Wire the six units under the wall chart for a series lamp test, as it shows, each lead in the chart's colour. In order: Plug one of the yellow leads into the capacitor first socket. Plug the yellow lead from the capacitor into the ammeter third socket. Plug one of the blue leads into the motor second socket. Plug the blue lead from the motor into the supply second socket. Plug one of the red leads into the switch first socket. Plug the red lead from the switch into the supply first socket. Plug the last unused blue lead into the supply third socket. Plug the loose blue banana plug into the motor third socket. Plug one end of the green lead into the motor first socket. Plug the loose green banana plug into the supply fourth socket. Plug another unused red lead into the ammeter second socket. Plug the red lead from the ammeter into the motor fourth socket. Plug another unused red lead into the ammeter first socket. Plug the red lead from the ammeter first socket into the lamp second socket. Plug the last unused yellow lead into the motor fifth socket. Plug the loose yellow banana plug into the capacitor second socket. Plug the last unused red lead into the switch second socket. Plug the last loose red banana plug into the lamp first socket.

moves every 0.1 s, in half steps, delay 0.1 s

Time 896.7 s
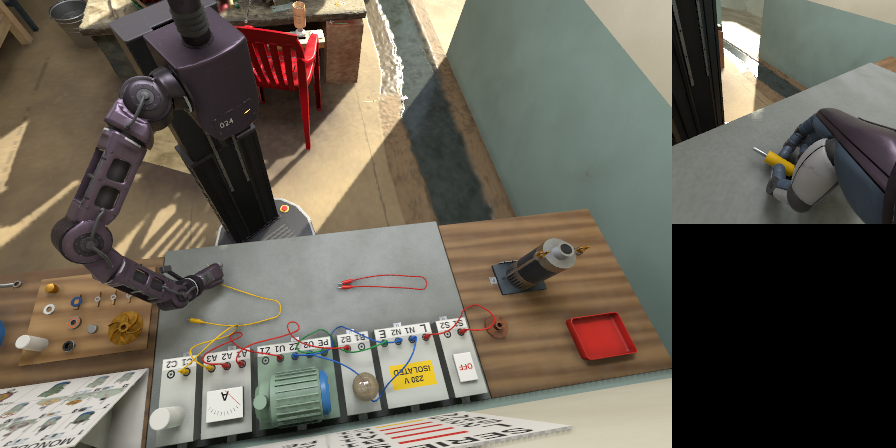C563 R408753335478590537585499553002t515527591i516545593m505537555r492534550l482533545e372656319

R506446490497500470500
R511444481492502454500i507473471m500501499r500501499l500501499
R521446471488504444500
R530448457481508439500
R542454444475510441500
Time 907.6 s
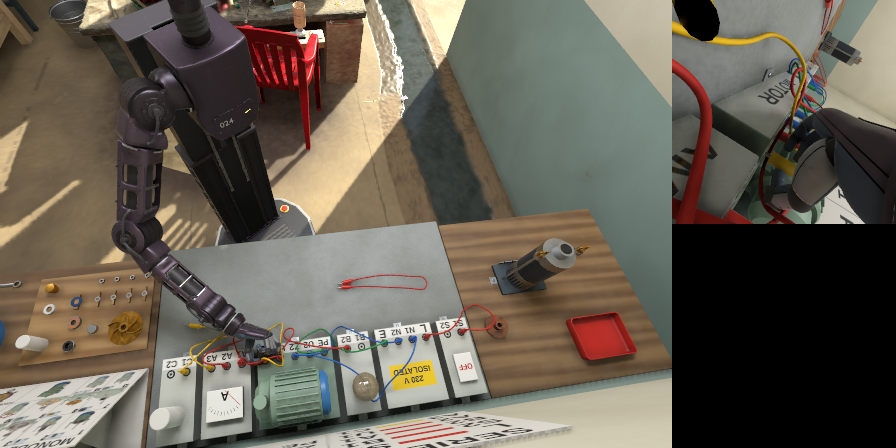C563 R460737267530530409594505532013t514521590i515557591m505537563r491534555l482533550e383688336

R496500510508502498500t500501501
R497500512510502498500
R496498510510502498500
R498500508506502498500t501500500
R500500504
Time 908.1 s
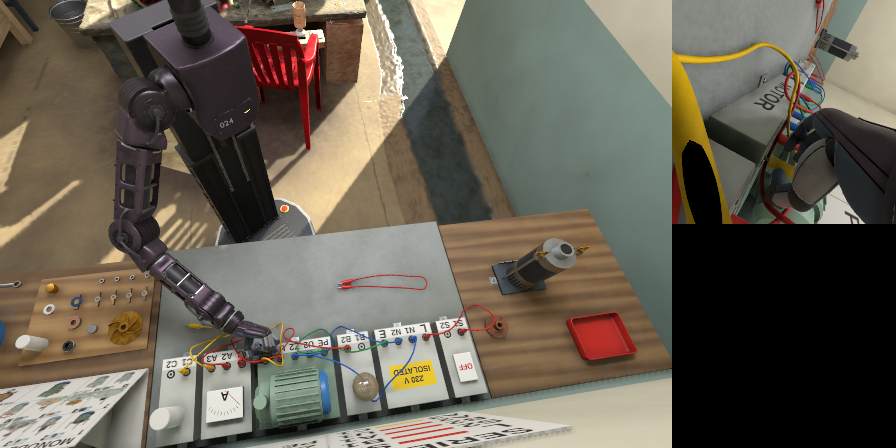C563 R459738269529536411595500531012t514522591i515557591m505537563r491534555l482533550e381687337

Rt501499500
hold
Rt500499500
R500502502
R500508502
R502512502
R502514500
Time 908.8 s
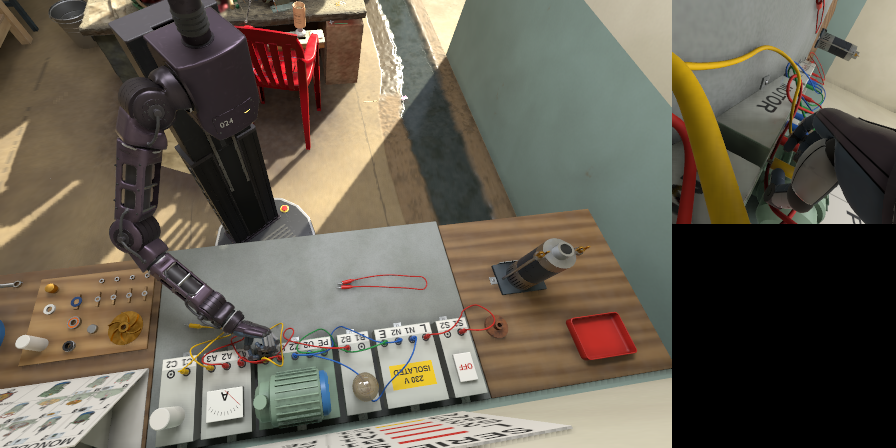C563 R459739269529536411595500531013t514522591i515557591m505537563r491534555l482533550e381688337

R504512496
R506506490
R505500486
R505500486
R504500490
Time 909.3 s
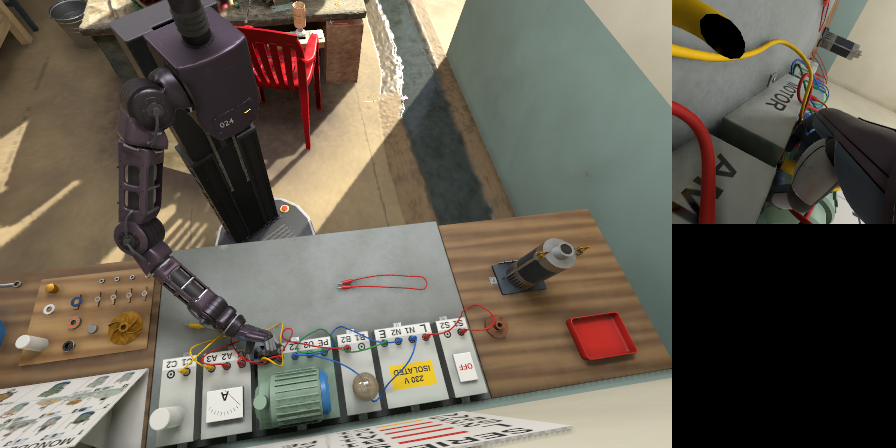C563 R460741266529536411595500531013t514522591i515557591m505537563r491534555l482533550e385687335

R502498494
Ri499500501
hold
hold
R504492494
R504486494m499500500
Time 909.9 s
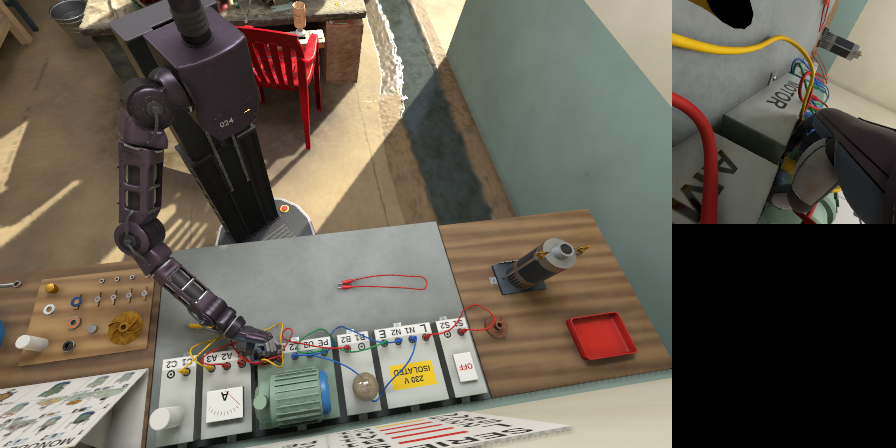C563 R460741266529536411595500531013t514521591i514557591m505537562r491534555l482533550e385686334

R504478494500502498500
R504474494i499502501
R502478498i499503501m500499500
R502486502
R502492502i499503501m500499501
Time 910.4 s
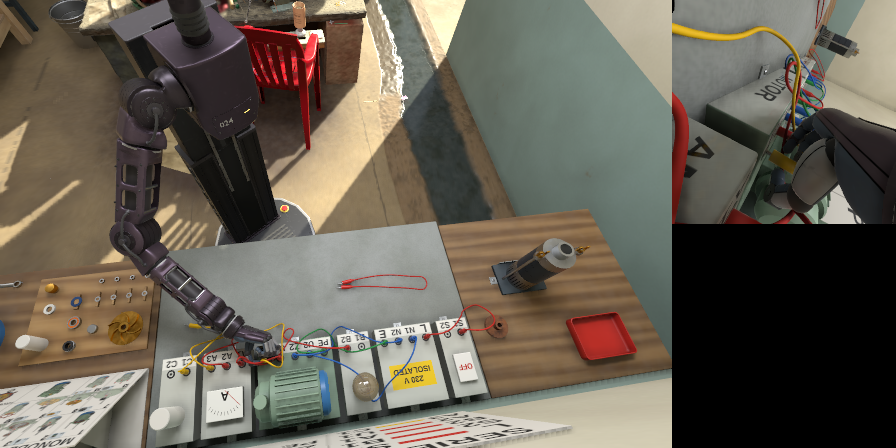C563 R460737265529536411595500531012t515521591i514556592m505536562r491534555l482533550e383686335

R502496502i499503501
Rt499500500i499503501m500500501
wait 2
R504498504t500505500i500495500
R504498508i501495500m500501500
R502498508i501494500
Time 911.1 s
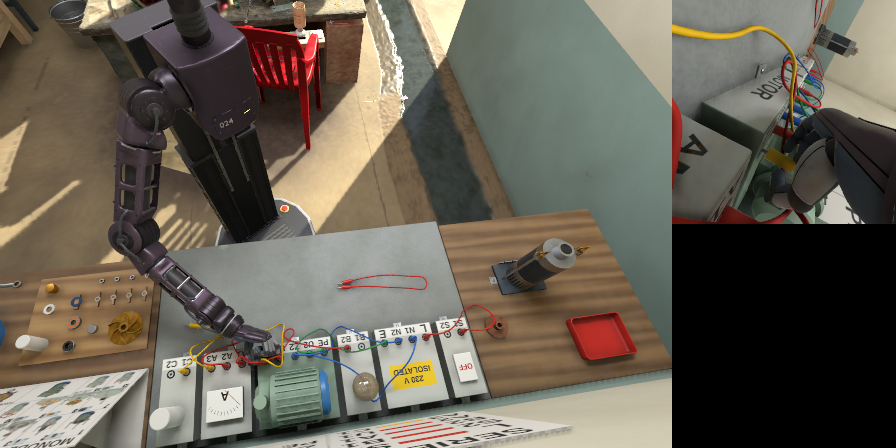C563 R460736266529536411595500531010t514523591i514555592m505536563r491534555l482533550e382686335

Ri501494500
Rt500497500i500494500
Ri500494500
Ri501494499
Ri501494499
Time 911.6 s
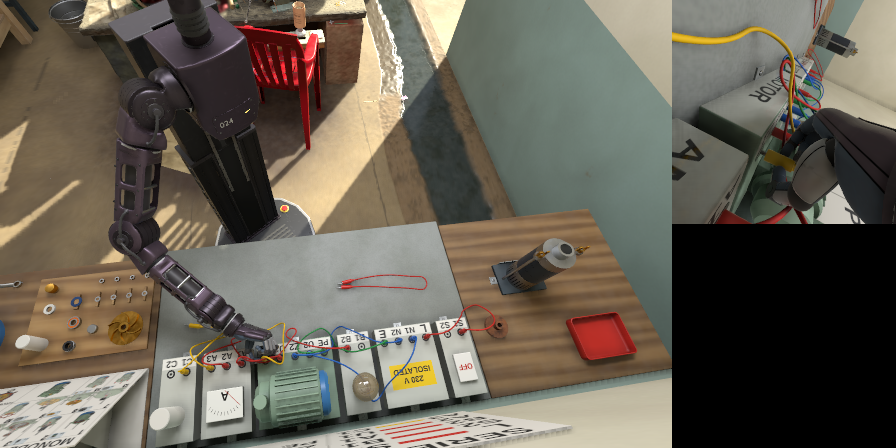C563 R460736266529536411595500531006t514524591i515548593m505537562r491534555l482533550e382686336

Rt500505498i501494497l501500499
Rt502517492i503486489m500500498r500500498l501500498
Rt503527484i505479480m500500497
Rt504528482i506477477r500500497l500500498
Rm500500497l500500498
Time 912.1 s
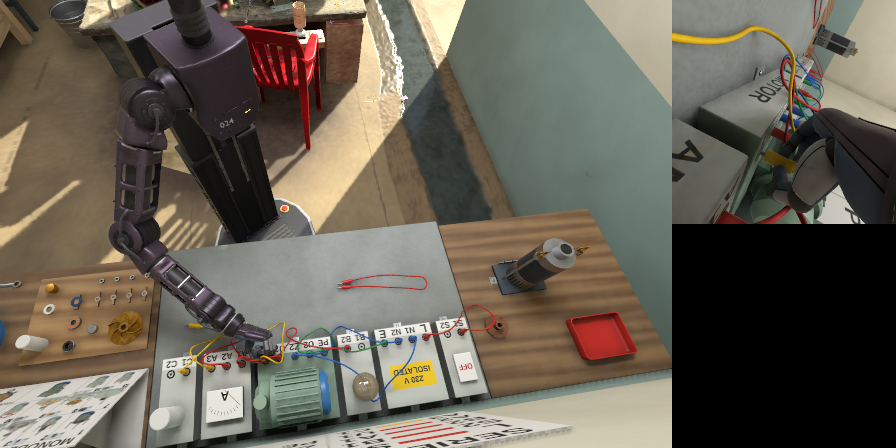C563 R460736266529536411595499530002t515526590i516544591m505537560r491534554l482533549e382686336

Ri506476478r500500498
R500500502t504526482m500500497r500500498l501500498
R498506502t504526482i506475477r500500498
R496514502
R494520502t505526481i507474476m500500498r500500498l500500498e506496494
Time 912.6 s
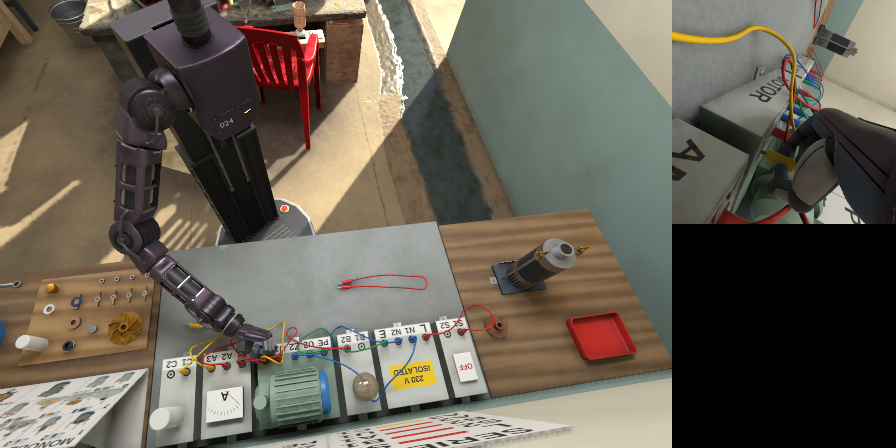C563 R460736266529535411595499531001t514528590i516545592m505537557r492533551l483533546e382686335

R492526500
R490530500
R492530500t506525482m500500498r500501498l500501499
hold
hold
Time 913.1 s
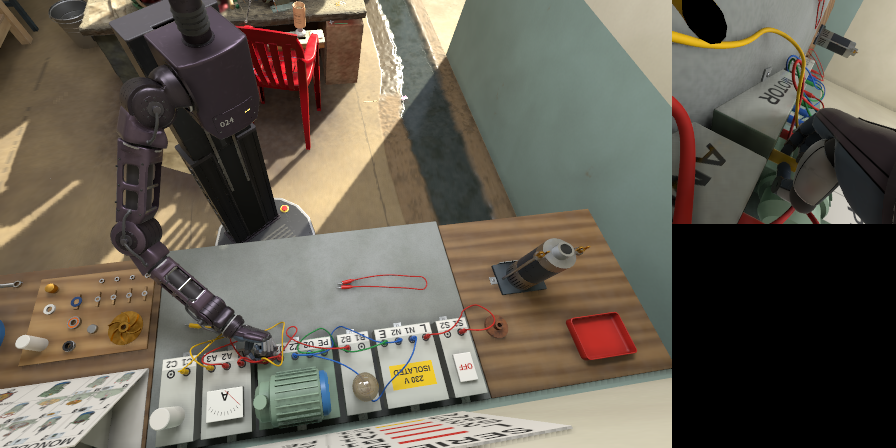C563 R459739266529535411595498531000t512530588i515548593m505537554r492534549l482534544e384686334

Rt507523484i508471474m500501499r500501499l500501499
hold
Rt507523485i507473476
R498508504t505517491i505479484m500500502r500500501l500500501
R502500504500502500500t503500499i501498495m500500505r500499505l501498503
R502498504t502488502i499513499m500499509l501498506
Rt501487502i498516498
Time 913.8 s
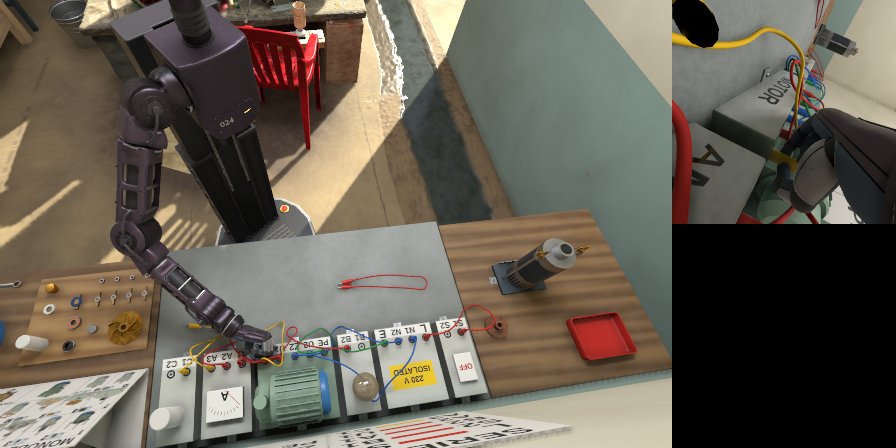C563 R460739266529535411595498530002t512529589i515548592m505537556r492534550l482534545e383686335

R500498508t501486502i498516499
R499496514t500494500r500500502
R495494522498498500500i499502501m500500501l500500501
R487488531498494500500t500501500i500498501
R476474545494482498500t500501500r500500502l500500501
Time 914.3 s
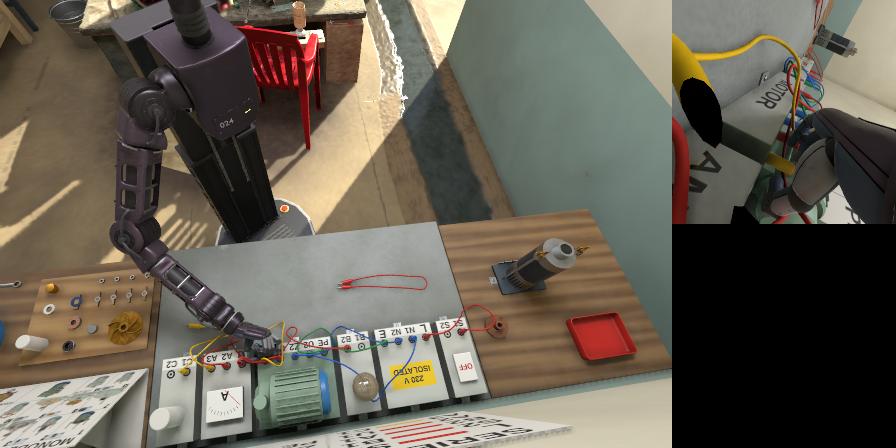C563 R459738269529535411595498531023t514516590i513565591m505537562r492534554l482533549e379687338

R463462558492468498500
R443456569490450502500
R421458572492438508500
R403474564499432518500
R392490555505432528500
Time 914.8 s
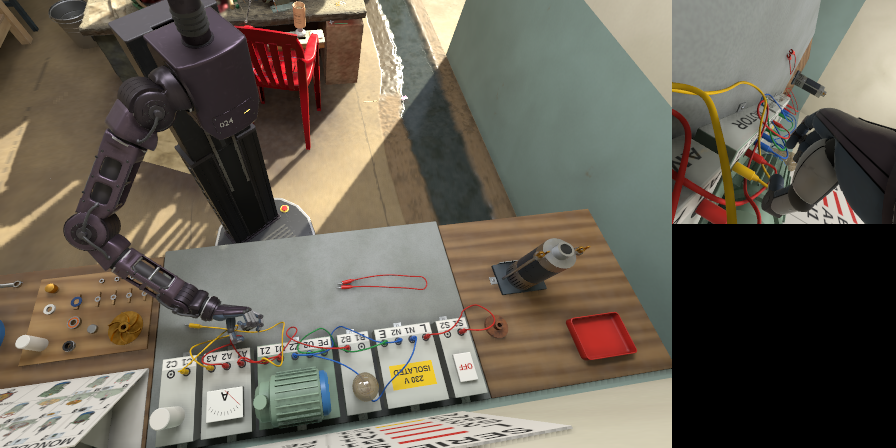C563 R446729285560531426577504564021t514516591i514563592m505537563r492534555l482533550e361665330

R390506543512438540500
R393520533514446551500
R403530520515456561500
R416538510515466567500
R434542501515476571500
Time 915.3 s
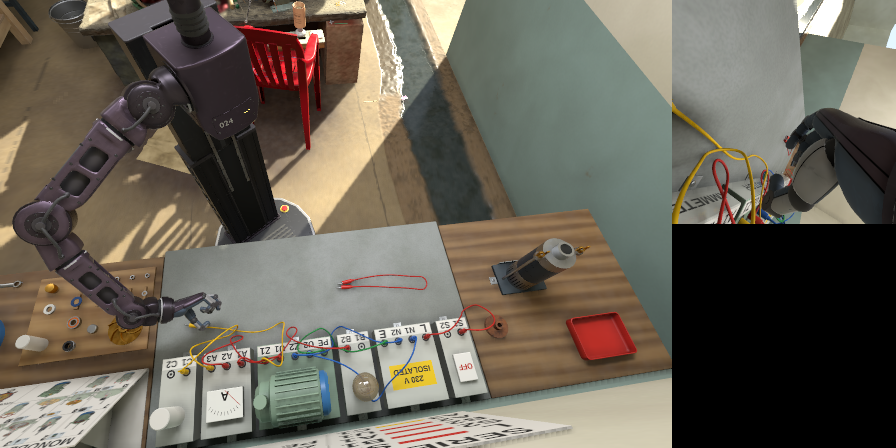C563 R420733295568564463534518592021t514516591i514563592m505537563r492534555l482533550e359651325

R450544496511484574500
R468544489507490574500
R481540487505496568500
R491528486502500552500
R498516490500502534500
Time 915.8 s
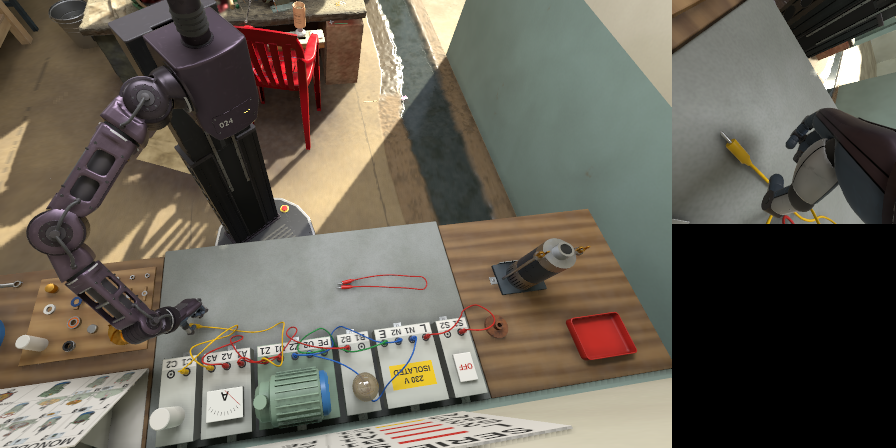C563 R408745294523594475511523597021t514516591i514563592m505537563r492534555l482533550e371653319

R500506496
R500502500500500506500
hold
hold
hold
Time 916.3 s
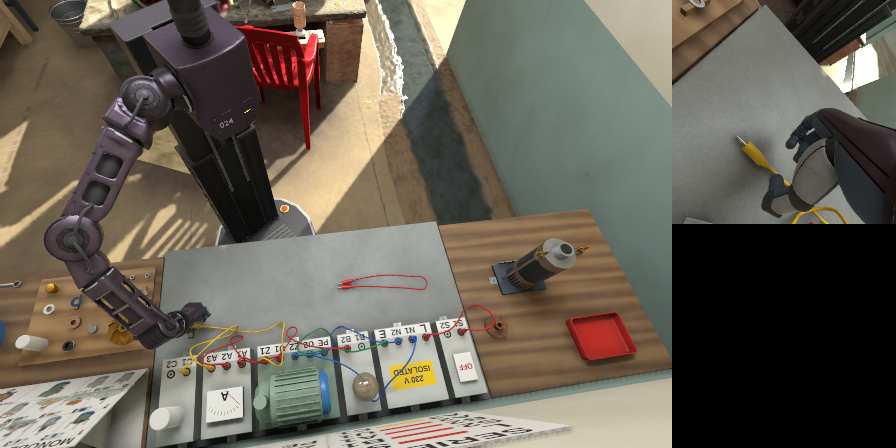C563 R407747292512596475509524597021t514516591i514563592m505537563r492534555l482533550e374654318

R490506504t501510500i502488500
R478512505498502500500
R468516503t501510500i501490500
R462518504500502500500t500503500i500499500
R464520504500502500500t500501498i501494497m500500499r500500499l500500499
R470520505t500497500i500499500m500500499r499500500l500499500
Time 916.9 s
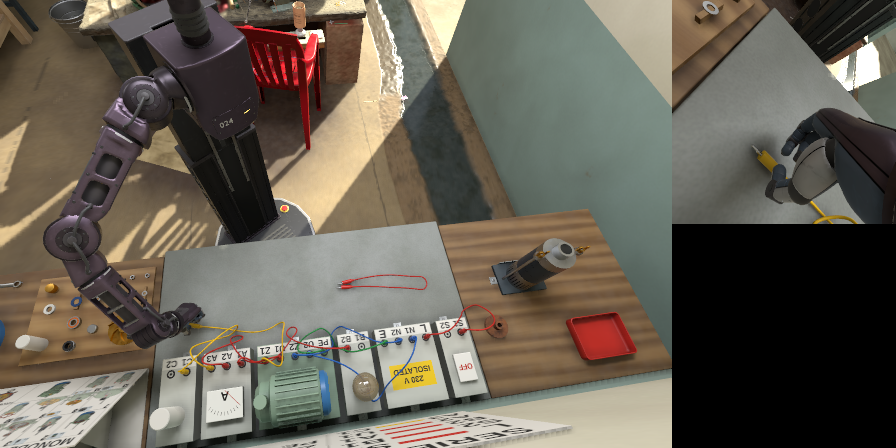C563 R402750293512596475510524597005t515527591i515552592m505537563r492534555l482533550e372655319

R484518503500502500500t500501500m500500499l500499500
R496518502t500502500i500498500l500500501
R500516502t501513494i502488493m500500498r500501498l500501498
R502512502t500502499i500498499m500500501r501500500l500501500
R502506502t500499501i498504502
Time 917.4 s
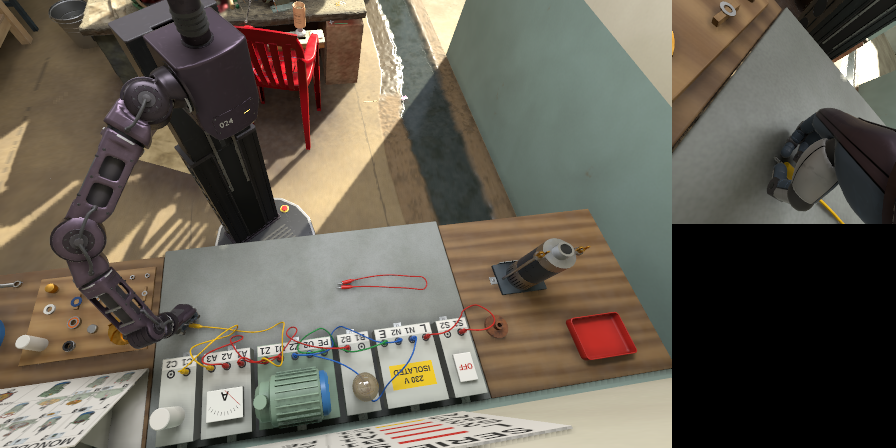C563 R397756293512596475511524596000t515532588i518544588m505537561r491534554l482533549e373659320

Ri497508504r500500501
Ri498507503
Ri498506503
Ri498506502
Rt500506500i500498502
Ri500497501
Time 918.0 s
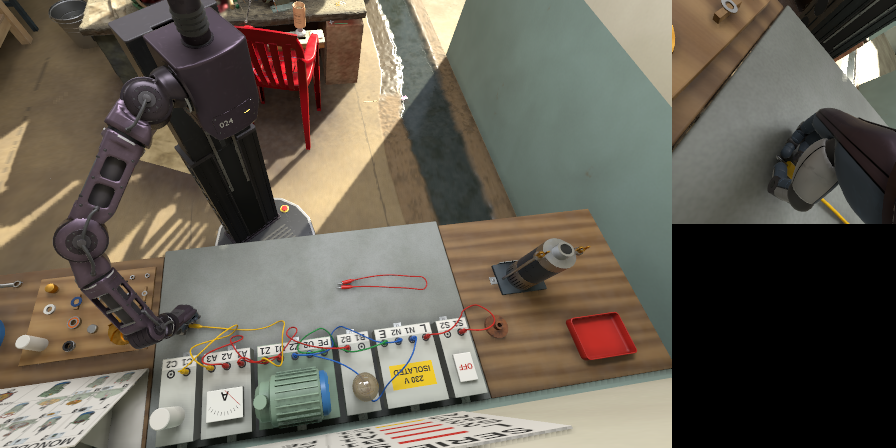C563 R397756293512596475511524596002t515528590i515549591m505537563r491534555l482533550e373659320

hold
Rt500504500i500496500
Rt501503498i501496498
Rm500500499r500500499l500500499
Rt501504497i501496498m500500498
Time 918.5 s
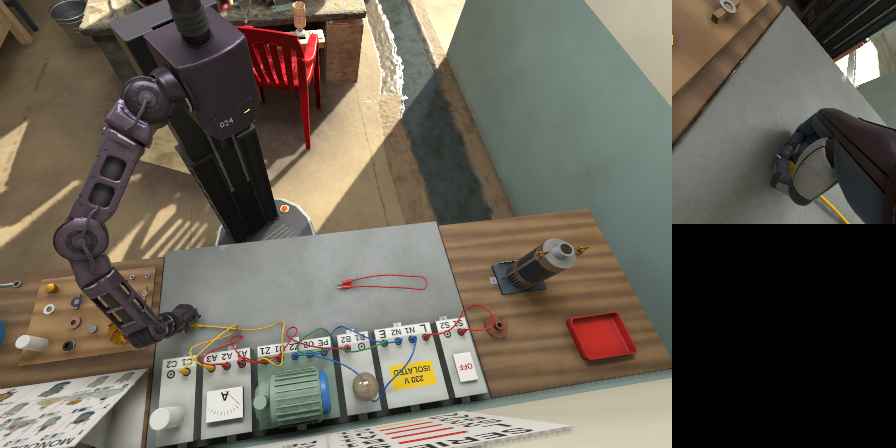C563 R398756293512596475511524596000t515533591i516545591m505537562r491534555l482533550e373659320

Rt500504498r500500498l501500498
R502502508500502502500
R507502520502508504500
R516500537504514506500t500505498i500496498m500500499l500500499
R522500551506520506500t501506497i501495497r500501499
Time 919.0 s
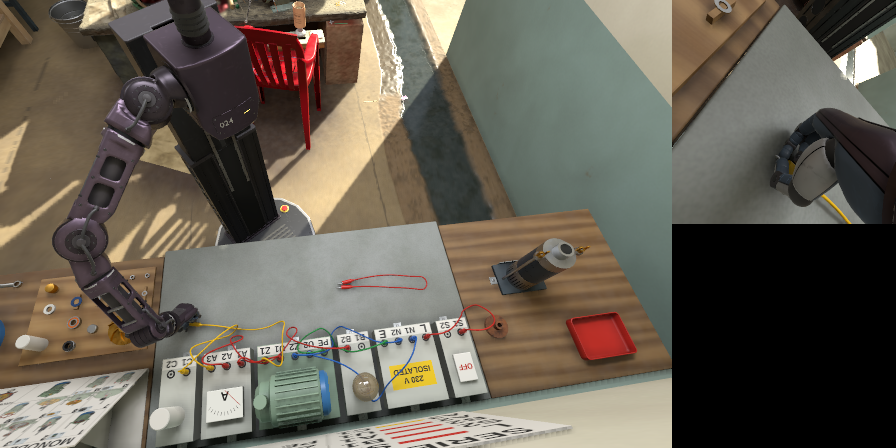C563 R398756295509597475514523596000t515533590i516545591m505537561r492534553l482533548e372658320

R525500557506522506500
R523500557506522508500
R523500557508522508500
R525500557508522506500t500507497m500500499
R525500557508524506500i500494496m500500498r500500499l500500499
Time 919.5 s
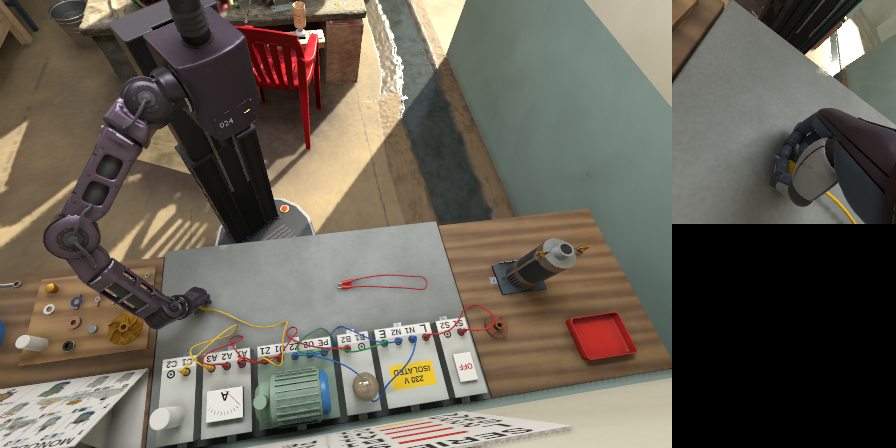C563 R404756310499598481531519593000t515533590i517544591m505537560r492535552l482533548e369656321

R525500557508524506500t501508496i501493496r500500498l500500498e500492498
R523500557508522508500m500500498
R522500555508522508500t501509495i501492495m500500498r500500498l500501498
R523500557508522508500t501510495i499491494m500500498r500501498
R525502557508522506500
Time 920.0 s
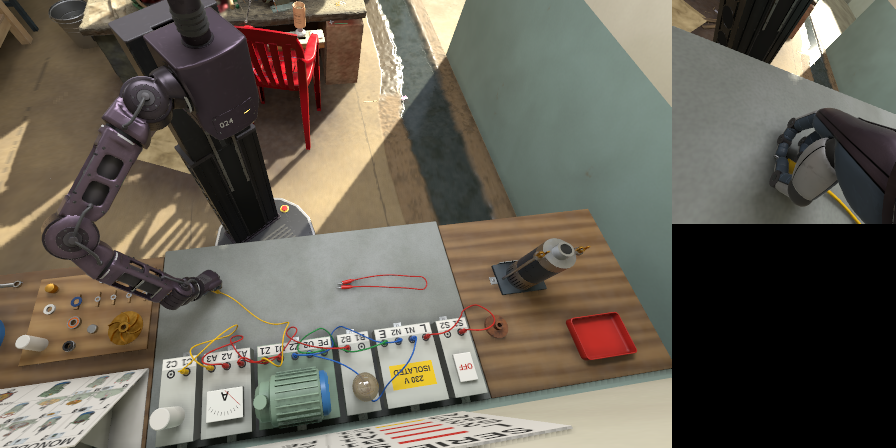C563 R409756324489599489549515586000t515534590i521544591m505537557r492535550l482534545e370655320

R525502557508522506500t502511494i498490493
R523502557508522506500
R520500553508520506500t503512493
R518500545506516506500t504513493i503489492
R513500529504512504500t504514492i503488491r500500501
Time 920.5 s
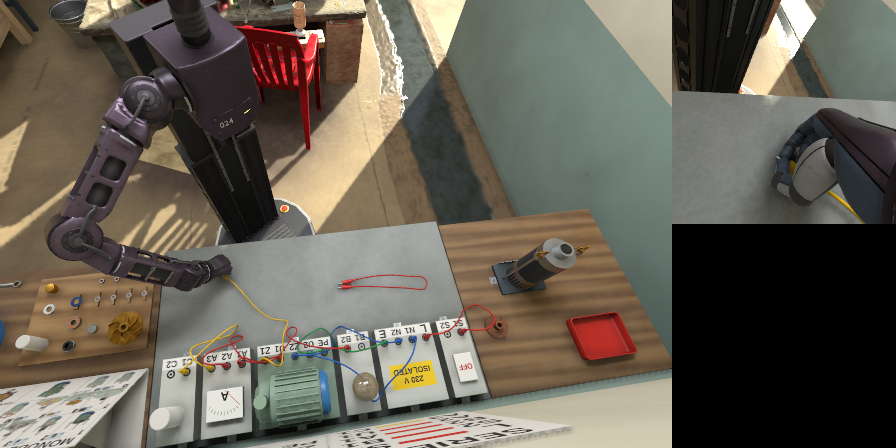C563 R414756338483599498564512576000t514534590i516545591m505537556r492535549l482534545e371657320

R507500514
Rt504515491i503487490
Rt504513493i503488492m500501498r500500498l500500499
Rt504514492i503488491
Rt503511494i502489493m500500499r500500499
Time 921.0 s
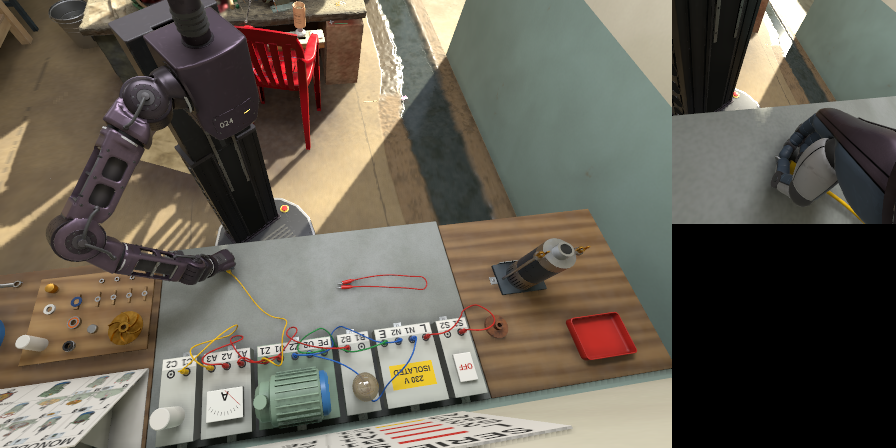C563 R415756341482598500567512574000t514534590i516545591m505537555r492535549l482534544e371657320

Rt501504498i501496498m500499501r500500501
Rt500499500i500501500m500500501l500500501
R502502502t500497500i499503500m500500501
Rt500495500i499505500r500500501
Rt499481500i498518500m500499504r500500502l500500501
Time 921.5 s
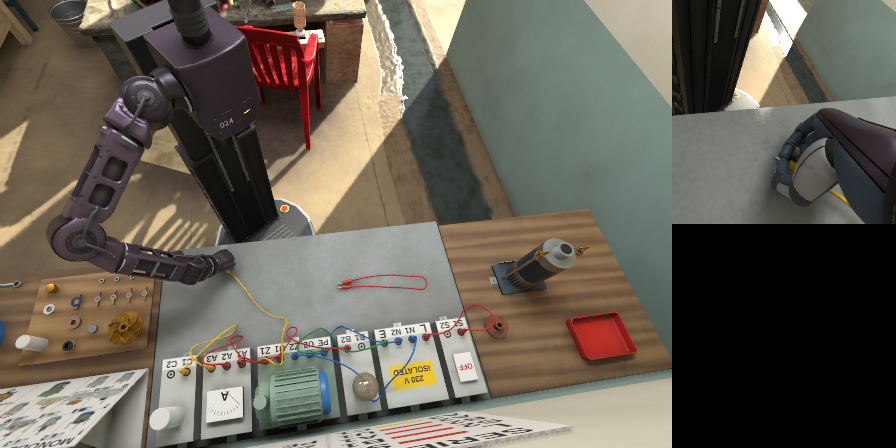C563 R415756341482598500567512574000t514533590i516546591m505537555r492535549l481534545e372657320

Rt499482500i498516500l500500501
Rt499488500m500500505l501498503
Rt500497500i499507500m500500504r500500502
Rt501501500l501499503
Rt500501500i499504500m500500502
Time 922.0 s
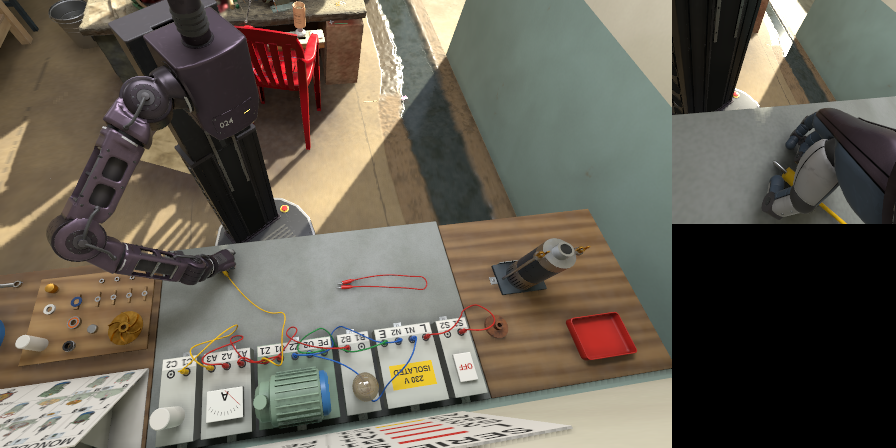C563 R415756341482598500567512574021t513516590i514562591m505536561r492535552l482533548e372657320

R500498502i499503501r500500502
R500496502l500500501
R500490502i500501501l500500501
R502482500500500502500i500499500r500499501l500500501
R510476494506500504500i500497500
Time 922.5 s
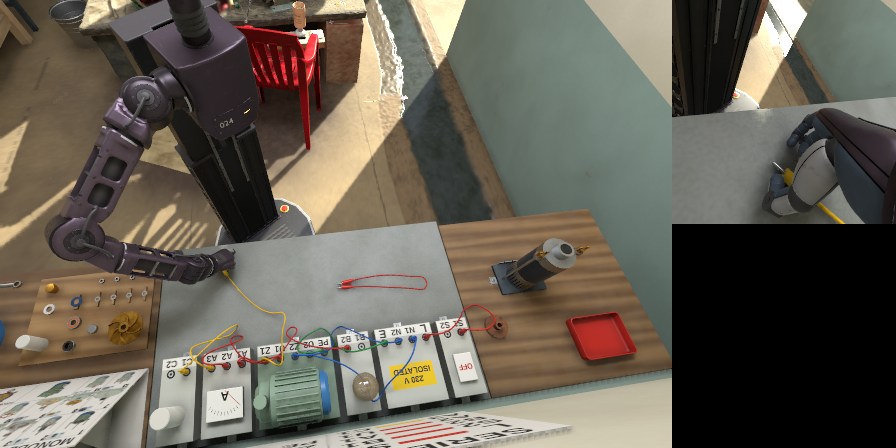C563 R415754341482598500567512574022t513516590i513565592m505536562r492535554l482533550e371656320

R521474483514500507500
R533478473524502509500r500499501
R541482466531502511500i500499500
R539486468529502511500
R529490477520502509500
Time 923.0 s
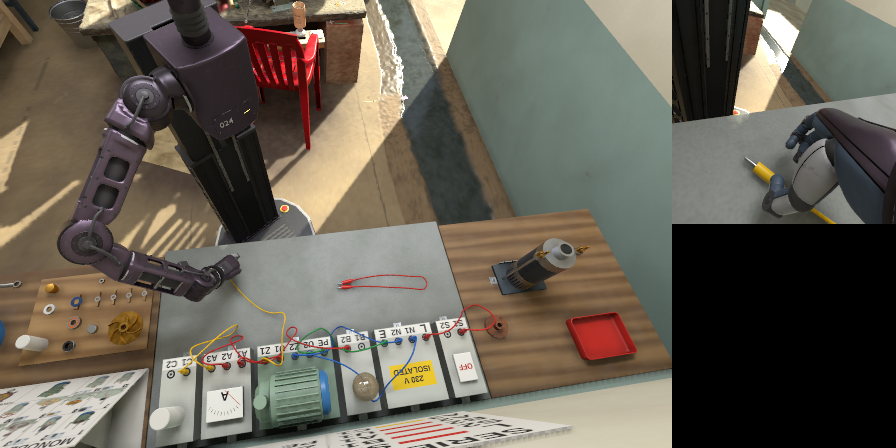C563 R422749334474594520567503574020t513517590i514562592m505536562r492534556l482533550e379658318

R516494489510500504500
R506498498504500502500
hold
R500500502
hold
R494504504498504500500t501505500i501495500
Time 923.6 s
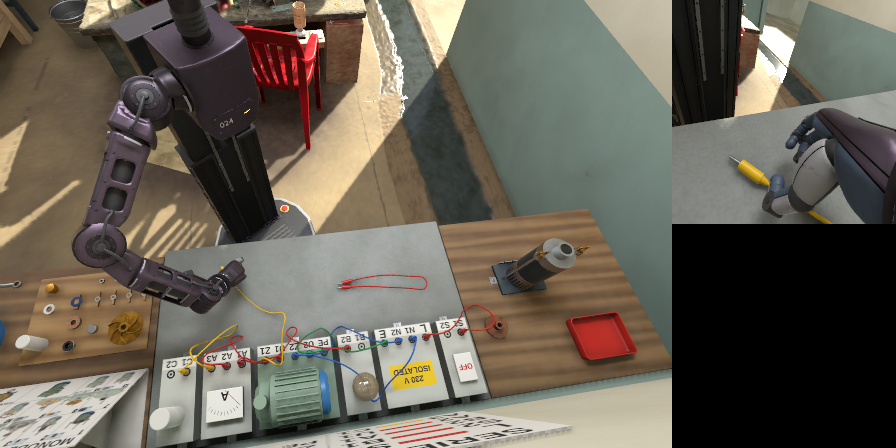C563 R424748333472593525567500574020t513517590i514562592m505536562r492534556l482533550e382659317

R484512507498512498500
R476522511498516498500i501495500
R474528511500518498500i501495500
R478528509500516500500i500495500
R486524507498512500500t500498500i500495500
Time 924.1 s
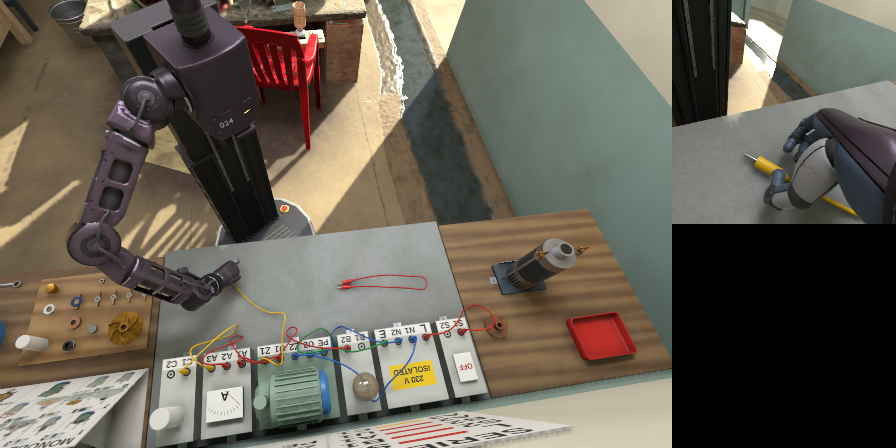C563 R419754335476593528576500565011t514522590i515555592m505536562r492534556l482533550e377661320

R494516504t500496500i500495500
R498510502i501495500
Ri501495500
R502502502i501495500
Ri500495500
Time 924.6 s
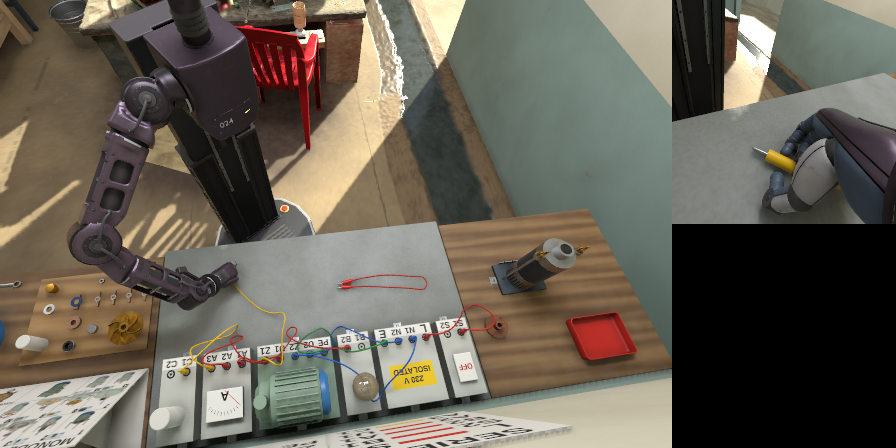C563 R418757335477593528578500563012t514518590i516548592m505536562r492534556l482533550e377663320

Ri500495499
Rt500503499i500497498
Rt501514496i502490493m500500498r500500498l500500499
Rt502524491i504483486m500500497l501500498
Rt503527487i505480482r500500497
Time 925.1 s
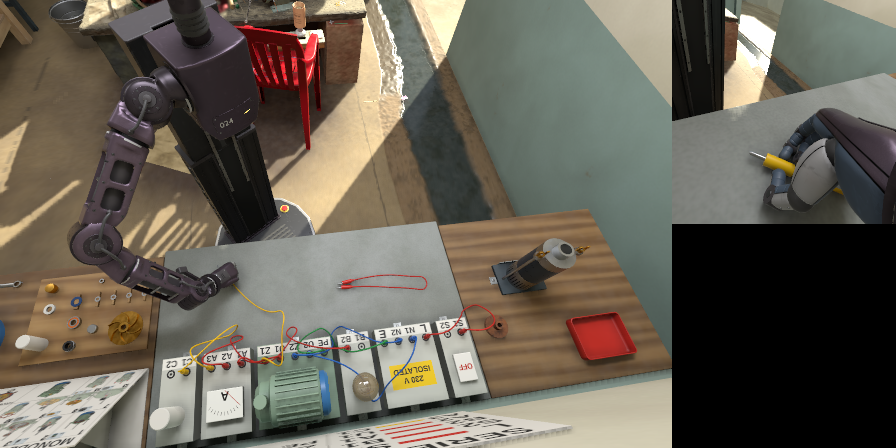C563 R418757335477593528577500563004t514523589i517543590m505536561r492534554l482533549e377663320

Rt503524487i505479481m500500497l501500498
Rt504525485i506477478m500500497r500500498l500500498
Ri506476477r500500498l500500498
Rm500500497r500500498l500500498
Rt504523484r500500498
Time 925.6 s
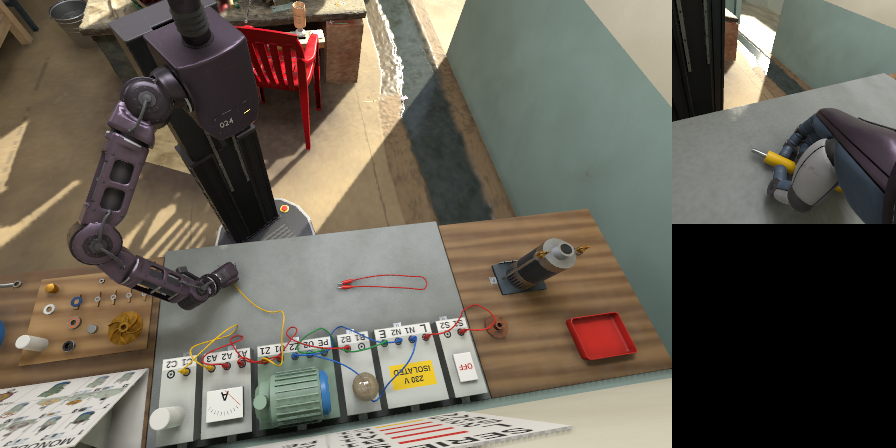C563 R418756335477593528577500563001t514526591i516544592m506536557r492533551l482533546e377663320

R500500502
R500496502i507475476m500500498r500500498l500501498
R500486502
R500470500500500498500
R498448496497502488500i507475474m500501499r500501499l500501499
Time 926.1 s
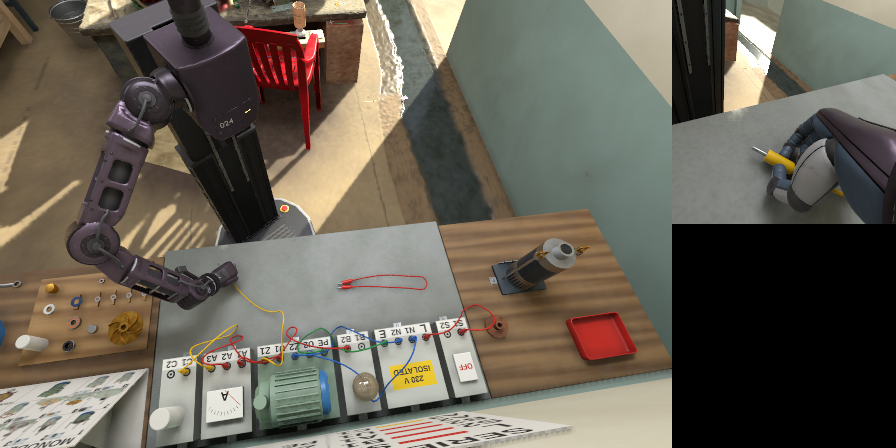C563 R418754335477593528577500563001t515527591i516544592m506536554r492533549l482534544e375661320

R494428490495502476500
R487414481490504464500
R482408465486506453500
R478412445480510445500t502522484m500501499r499501499
R473424429476512445500
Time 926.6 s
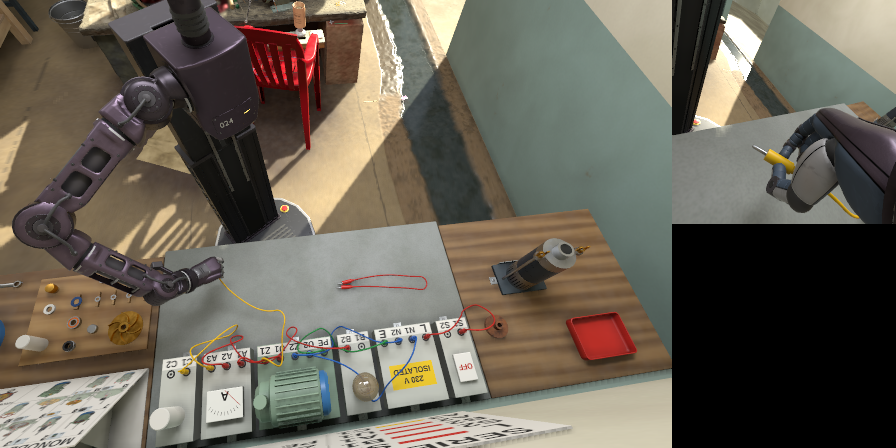C563 R416733327511598518577480561002t516527590i516544592m506538553r492534548l482535543e357646326

R470438415470516449500
R470454407468518455500
R470466399464520462500
R470478399463522468500
R469486397459524472500
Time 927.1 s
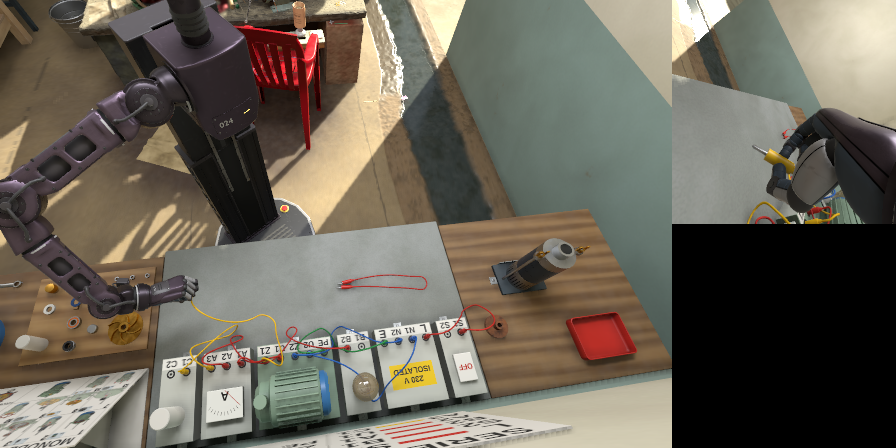C563 R409721302547587485576468557002t515527590i516544592m506538552r491535548l482535543e350640330

R471494397455526476500
R473502397453530482500
R476510399451532488500
R480516403450536494500
R484524411446538500500
